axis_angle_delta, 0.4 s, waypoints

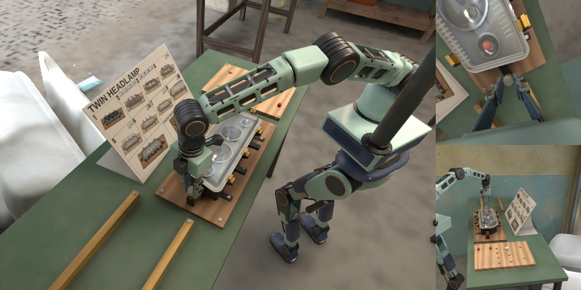R 95 674 77, 0 0 -100, -94 -35 0, 25. Base. Camera -310 866 765, 56 -37 -74, -49 -87 6

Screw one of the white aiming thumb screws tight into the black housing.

position: 0.1 -0.1 -0.1; rotation: -0.22 -0.96 -0.17 0.5; gripper: 3.6
